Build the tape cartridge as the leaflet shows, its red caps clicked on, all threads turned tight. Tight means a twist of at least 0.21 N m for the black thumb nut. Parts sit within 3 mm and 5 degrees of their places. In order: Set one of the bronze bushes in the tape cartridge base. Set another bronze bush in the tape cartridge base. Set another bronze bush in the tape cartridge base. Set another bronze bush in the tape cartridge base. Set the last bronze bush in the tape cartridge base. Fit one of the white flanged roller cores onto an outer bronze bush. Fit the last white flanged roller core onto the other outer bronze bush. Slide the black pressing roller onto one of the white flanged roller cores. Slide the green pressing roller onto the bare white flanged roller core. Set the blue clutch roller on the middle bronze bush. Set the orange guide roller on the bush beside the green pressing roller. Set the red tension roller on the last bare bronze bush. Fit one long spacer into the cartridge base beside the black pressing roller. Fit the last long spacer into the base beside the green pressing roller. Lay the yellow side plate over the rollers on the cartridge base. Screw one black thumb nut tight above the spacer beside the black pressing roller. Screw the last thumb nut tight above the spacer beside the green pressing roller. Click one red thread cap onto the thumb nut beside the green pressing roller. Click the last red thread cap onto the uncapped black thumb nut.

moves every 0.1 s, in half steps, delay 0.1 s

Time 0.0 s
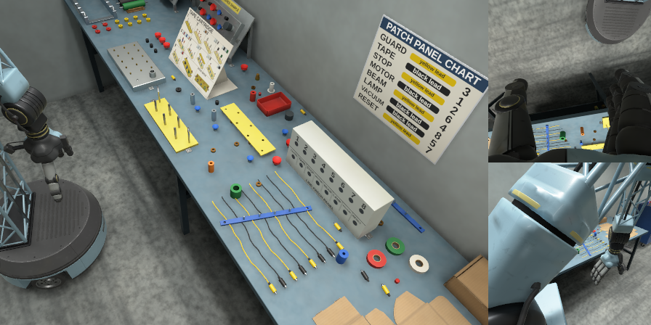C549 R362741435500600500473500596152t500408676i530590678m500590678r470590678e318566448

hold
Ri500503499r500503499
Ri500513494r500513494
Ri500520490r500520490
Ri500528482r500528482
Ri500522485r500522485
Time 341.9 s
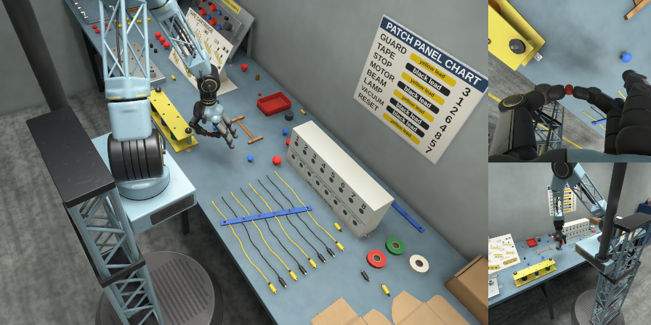C549 R478772515500600499597499477010t500481658i530602673m500515660r470602673e422602500

R411526564e436526513
R431524551e452524511
R451520537e470520511
R476512518e488510506
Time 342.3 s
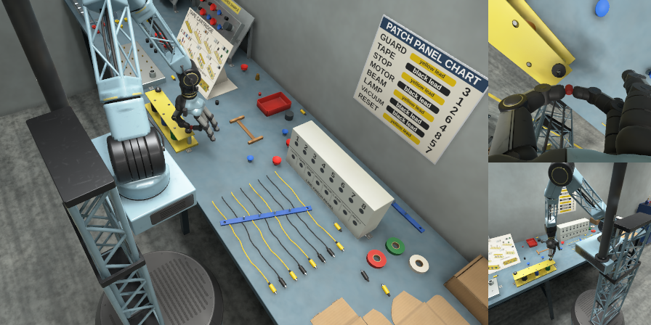C549 R457778531500600499597499477010t500481658i530601673m500515660r470601674e408609503

Rt500502499i500501499m500496498r500501499
Ri500504497r500505497
Ri500506496r500507496
R500500500i500507496r500507496
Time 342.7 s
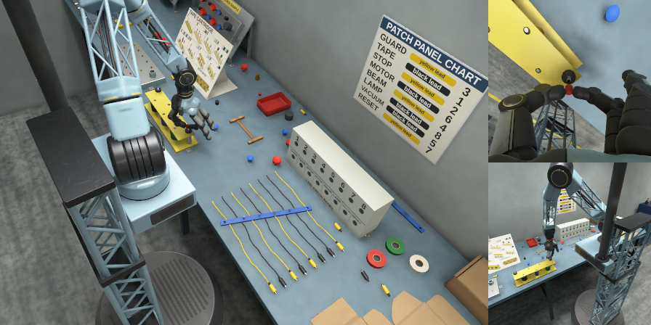C549 R454780534500600500597500477010t500481658i530602673m500515660r470602673e406610504

Rr500505497
R500500504500498500500
R502502512i500502499r500502499
R502504514
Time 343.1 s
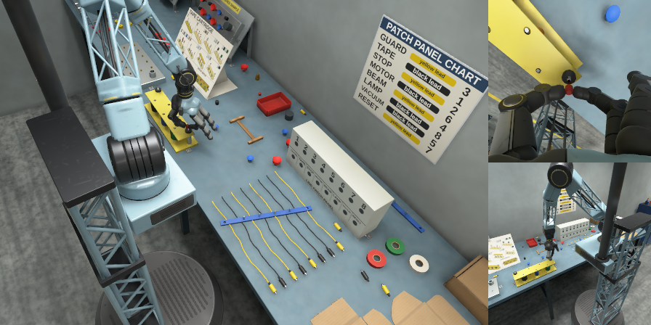C549 R454780534500600500597500477010t500481658i530608669m500515660r470608669e406610504

R502506508
R500506502
R500506500
R500510500
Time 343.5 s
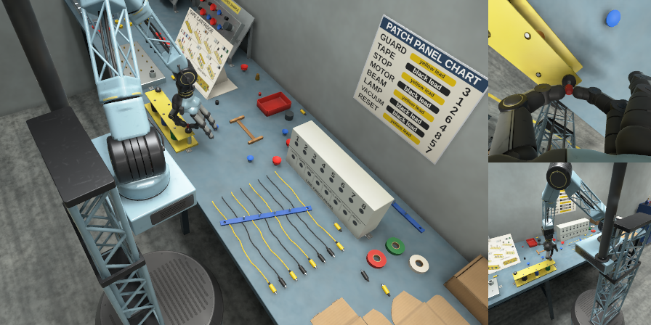C549 R454781536500600499598500478010t500481658i530610668m500515660r470610668e406611506

R500514500
R500514500
hold
hold
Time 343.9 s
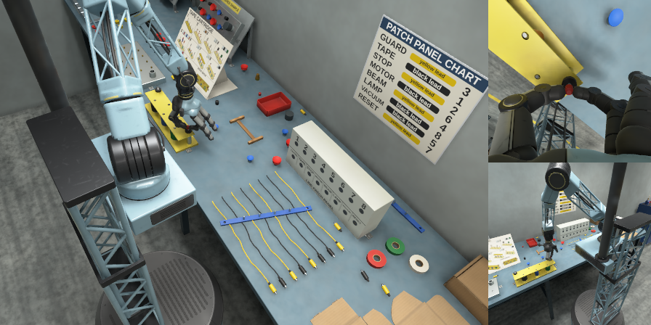C549 R454784536500600499598500478010t500481658i530610668m500515660r470610668e407613507

hold
hold
R500502500
Rt500501500m500497499
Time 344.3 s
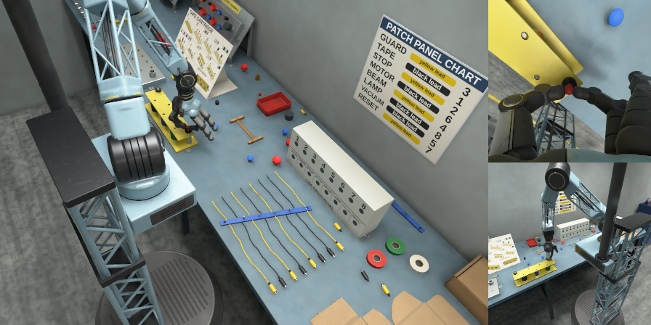C549 R454784536500600500598500478010t500481658i530610668m500515660r470610668e407613508

R502504500m500499500
Rt500499500m500501500
hold
R500502498t500499500m500501500
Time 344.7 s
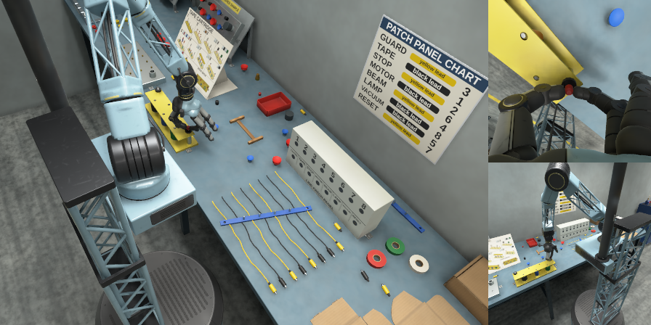C549 R454784536500600500598500478011t500481658i530610668m500515660r470610668e407613508

Rt500498500m500501500
Rt500497500m500503500
R500500500t500497500
Rt500499500i500503498m500503500r500503498
R500490500i500509494r500509494
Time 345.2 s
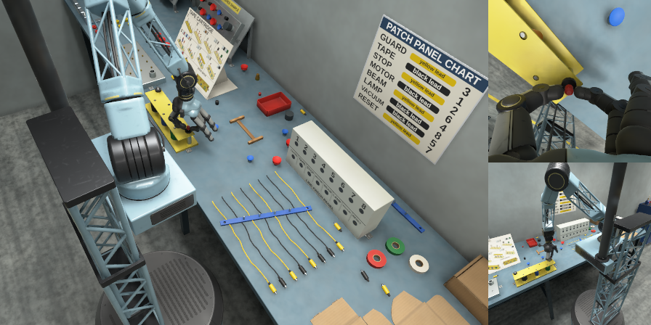C549 R454785536500600500598500478017t500478658i530610668m500518660r470610668e408613508

R502472500t500501500i500511492r500511491
R502466500t500505500i500512490m500496500r500512490
R502480500t500506500m500495500
Ri500505496m500495500
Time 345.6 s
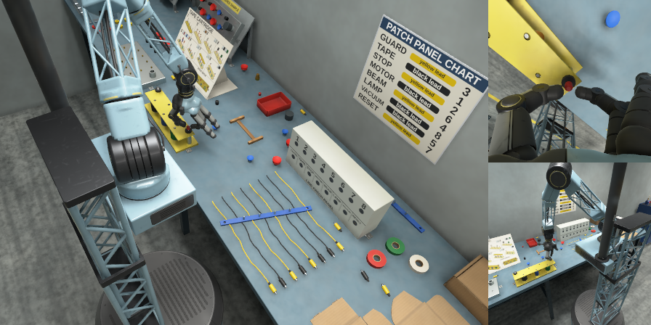C549 R454781536500600500598500478018t500478658i530618662m500520660r470618663e406611505

Rt500504500m500495500
Rt500503500m500495500
Rt500503500m500495500
Rt500504500m500495500
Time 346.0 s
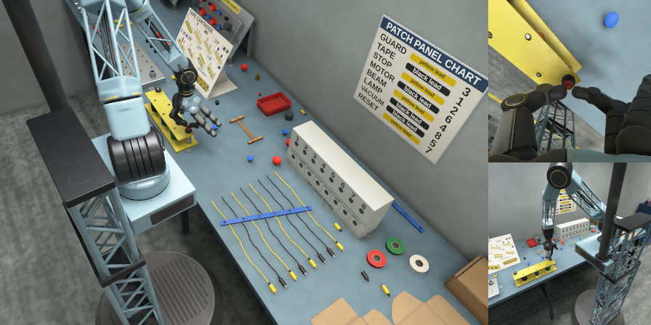C549 R454780536500600500598500478007t500483658i530625656m500514660r470621660e406611505

Rt500504500m500495500
R500502500t500504500
R500508500t500505500
R500512500t500502498m500496497r500503497
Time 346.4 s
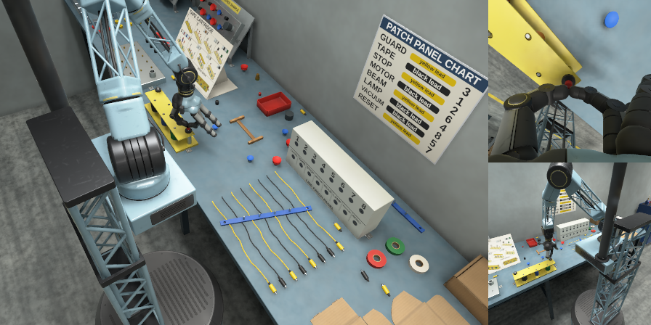C549 R454780536500600500598500478000t500487658i530625657m500508661r470621660e406611505

R500514500t500504498i500497503m500492496r500500499
R500516500t500508494i500494505m500483490r500498502
R500518500t500513492i500491507m500476485r500496504e504512512
R500522498i500492506r500494504e504514516
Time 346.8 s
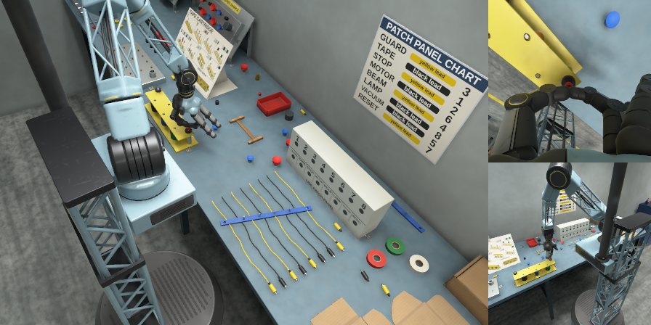C549 R454781536500600500598500478000t500489656i530622659m500507658r470618663e407611506

R500526498t500513493i500492506r500493505e506516518
R500524498500500500500i500492505r500492505e508514516
R500524498i500492505r500492505e508514514
R500516498t500513495i500492505m500478488r500492505e504510510
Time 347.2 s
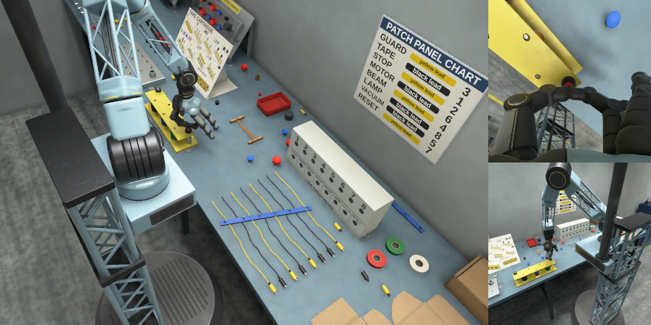C549 R454782536500600500598500478000t500489654i530612667m500506656r470611668e407612507

R500500498i500492505r500492505e496502500
R500494498t500511496i500496503m500481490r500496502e494498496
Rt500503499i500507496m500493496r500508495e496498496
Rt500493501i500516489m500507500r500515490
